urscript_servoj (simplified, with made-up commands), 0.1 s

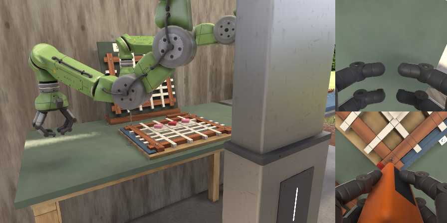R joints -33 52 22 21 141 116 37, 593 138 1027, 1 0 -100, -74 68 0, 19, tips 19 -18 145, 18 17 145, -18 18 145, -18 -18 145. L joints 45 -5 42 79 116 153 -7, 370 484 966, 0 0 -100, -21 98 0, 14, tips 19 15 131, 18 -15 131, -18 -15 131, -18 15 130. Torso joints 816. Base. Camera -432 502 1210, 85 -48 -24, -50 -87 -3
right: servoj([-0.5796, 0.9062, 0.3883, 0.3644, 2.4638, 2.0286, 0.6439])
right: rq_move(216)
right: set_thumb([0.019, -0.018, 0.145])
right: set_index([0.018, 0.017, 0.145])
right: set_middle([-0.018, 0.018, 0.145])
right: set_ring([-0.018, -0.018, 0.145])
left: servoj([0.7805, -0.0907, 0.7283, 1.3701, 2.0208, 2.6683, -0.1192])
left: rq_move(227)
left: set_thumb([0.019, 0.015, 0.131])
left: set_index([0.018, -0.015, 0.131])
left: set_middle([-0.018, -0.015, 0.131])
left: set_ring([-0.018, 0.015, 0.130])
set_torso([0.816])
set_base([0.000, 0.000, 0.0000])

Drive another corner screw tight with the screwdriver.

right: servoj([-0.5810, 0.9039, 0.3707, 0.3711, 2.4730, 2.0121, 0.6744])
right: rq_move(247)
right: set_thumb([0.018, 0.004, 0.135])
right: set_index([0.019, -0.015, 0.127])
right: set_middle([-0.017, -0.015, 0.128])
right: set_ring([-0.017, 0.016, 0.126])
left: servoj([0.7798, -0.0856, 0.7258, 1.3658, 2.0213, 2.6673, -0.1178])
left: rq_move(226)
left: set_middle([-0.018, -0.015, 0.130])
set_base([0.000, 0.000, 0.0003])
